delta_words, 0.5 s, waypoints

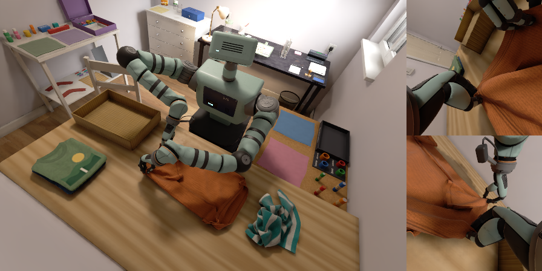R -77 745 574, 0 100 0, -49 1 -87, 0, tips 14 35 103, 16 48 105, 3 47 105. L -151 748 427, -13 96 -23, 89 1 -46, 0, tips 13 -34 103, 16 -47 105, 3 -46 105. Base. Camera 794, 9 75 66, 99 -12 0

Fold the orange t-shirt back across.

R left 40 down 21 near 12 tipaway 0 close 1t502516493i500487495m500494497 L left 40 down 21 near 13 tipaway 0t503483492i501513495m500505498
